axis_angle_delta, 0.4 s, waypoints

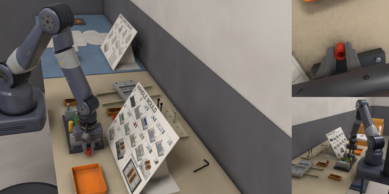R 328 -254 31, 0 0 -100, -100 0 0, 20. Base. Camera 159 -1294 899, 32 81 -49, 94 -32 7

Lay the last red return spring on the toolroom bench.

position: -0.1 0.1 -1.3; gripper: 0.0
base: 0.0 0.0 0.0
